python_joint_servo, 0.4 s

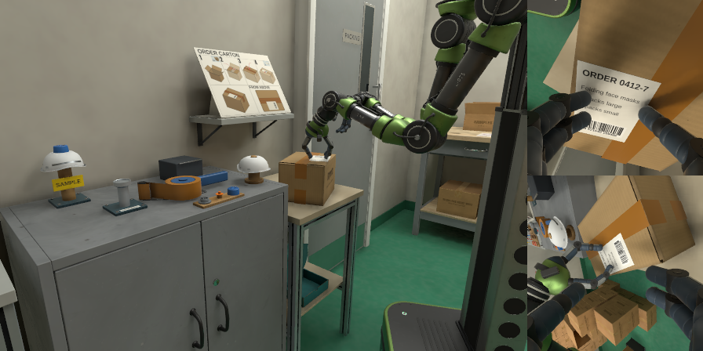R joints 39 3 113 -88 98 -64, 489 -276 295, 39 64 -67, -34 -57 -75, 59, tips 0 -38 145, 12 38 146, -12 38 146. L joints -32 19 94 -9 -74 -135, 556 -108 186, -4 -35 -94, 99 10 -8, 46, tips 0 32 146, 12 -31 147, -12 -31 147. Torso joints 685. Base. Camera 444 1206 436, 25 -94 -25, -97 -25 -1
right.servo_j([0.674, 0.049, 1.981, -1.541, 1.702, -1.115])
right.gripper.move(0.059)
right.move_thumb(0.000, -0.038, 0.145)
right.move_index(0.012, 0.038, 0.146)
right.move_middle(-0.012, 0.038, 0.146)
left.servo_j([-0.559, 0.327, 1.639, -0.158, -1.289, -2.353])
left.gripper.move(0.046)
left.move_thumb(0.000, 0.032, 0.146)
left.move_index(0.012, -0.031, 0.147)
left.move_middle(-0.012, -0.031, 0.147)
torso.move(0.685)
base.move(0.000, 0.000, 0.000)

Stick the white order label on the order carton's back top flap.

right.servo_j([0.675, 0.050, 1.981, -1.539, 1.704, -1.114])
right.gripper.move(0.060)
right.move_thumb(0.000, -0.039, 0.145)
left.servo_j([-0.574, 0.315, 1.655, -0.207, -1.306, -2.283])
